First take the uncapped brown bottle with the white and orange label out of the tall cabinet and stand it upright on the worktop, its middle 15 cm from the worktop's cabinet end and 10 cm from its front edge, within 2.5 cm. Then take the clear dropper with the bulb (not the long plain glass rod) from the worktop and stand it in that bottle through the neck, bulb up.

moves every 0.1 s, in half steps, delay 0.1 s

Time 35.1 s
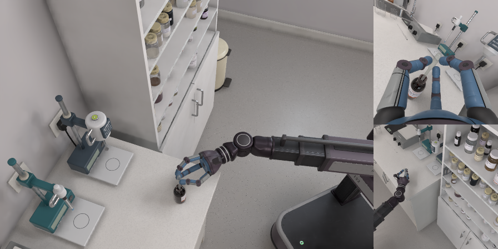C555 R493771384412505453453500588016t500483646i513509645m487508645e571769410

hold
hold
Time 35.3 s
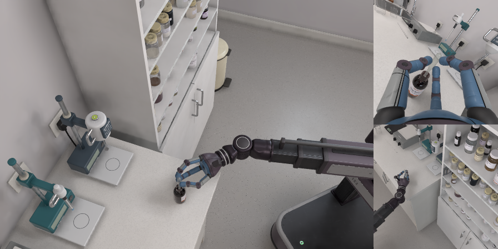C555 R493773384412503453453500588016t500483646i513509645m487508645e571772410

hold
hold
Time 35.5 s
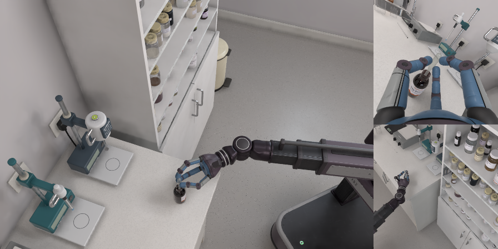C555 R493774384412503453453500588016t500483646i513509645m487508645e571772410

Rt500501499i500499499m500499499
Rt500493500i507503501m493503501
Rt500484500i515508501m485508501
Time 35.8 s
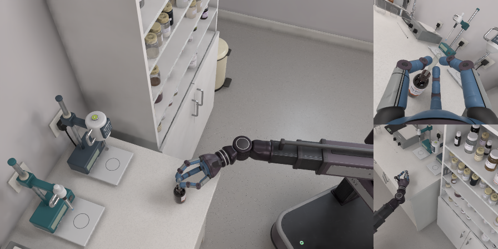C555 R493774384412503453453500588017t500483646i514509645m487509645e571772410

Rt500482500i517509501m483509501
hold
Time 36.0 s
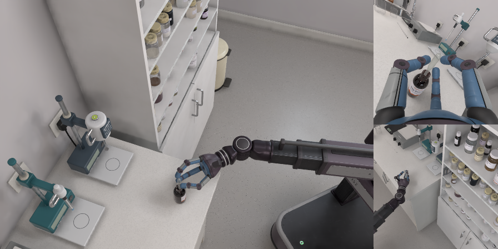C555 R493774384412503453453500588036t500473646i522513646m478513646e571772410

hold
hold
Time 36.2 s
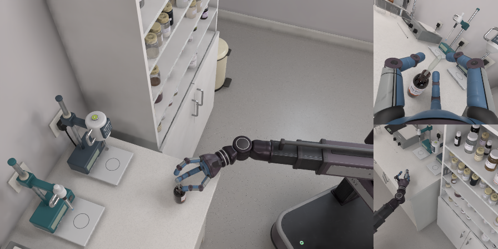C555 R493774384412503453453500588053t500465646i530517646m471517646e571772410

hold
R505500504
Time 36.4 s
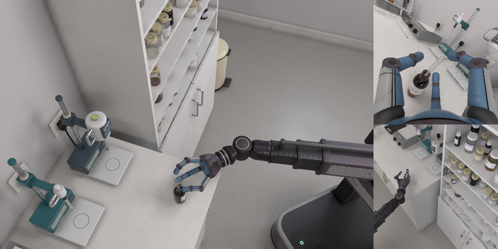C555 R493774384412503453453500588056t500464646i531518646m469518646e571772410

R516498509
R532496518499500502500
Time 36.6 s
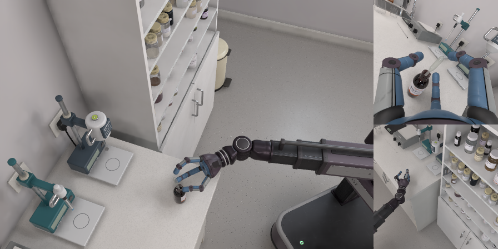C555 R493774385412503453453500588056t500464646i531518646m469518646e572772410

R549492525499500504500
R565490534499500504500
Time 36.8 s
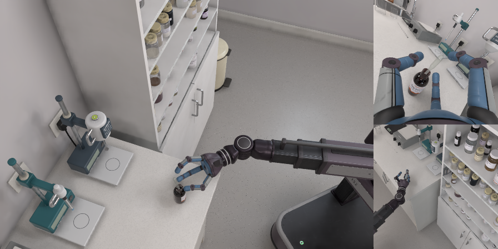C555 R496773386412503453453500588056t500464646i531518646m469518646e575772412

R575488541496500505500
R577488542496500505500
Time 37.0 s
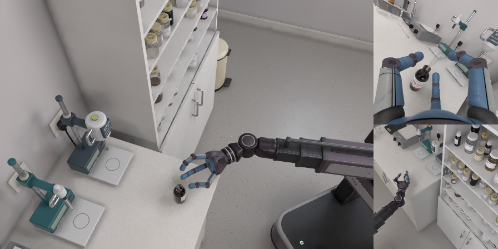C555 R501773389412502453453500588056t500464646i531518646m469518646e581772414

R570488538
R552492528499500504500
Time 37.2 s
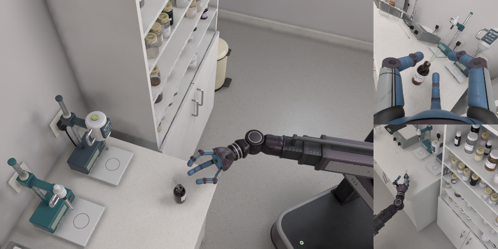C555 R507771392412500453453500588056t500464646i531518646m469518646e587772417

R531494515
hold
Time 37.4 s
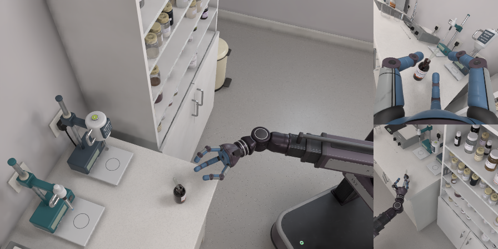C555 R512771395412499453453500588056t500464646i531518646m469518646e590772418

hold
hold
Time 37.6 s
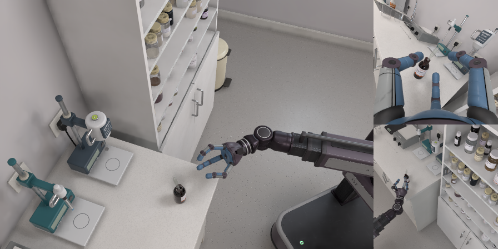C555 R512771395412498453453500588056t500464646i531518646m469518646e591772418

hold
hold
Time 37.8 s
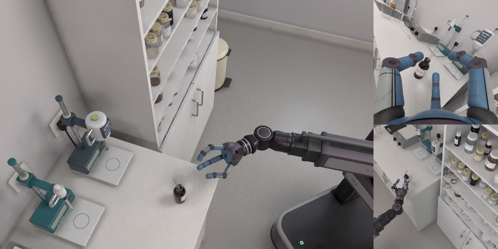C555 R512771395412498453453500588056t500464646i531518646m469518646e591772418

hold
hold
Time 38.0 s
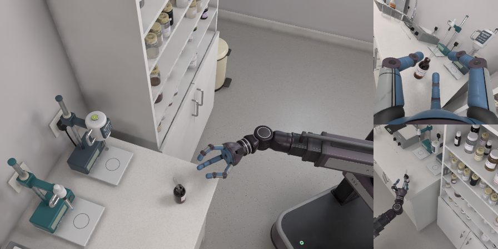C555 R512771395412498453453500588056t500464646i531518646m469518646e591772418

hold
hold
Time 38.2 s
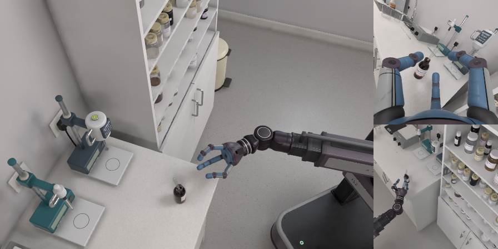C555 R512771395412498453453500588056t500464646i531518646m469518646e591772418

hold
hold
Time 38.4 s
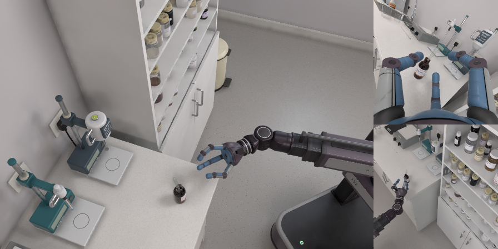C555 R512771395412498453453500588056t500464646i531518646m469518646e591772418

done
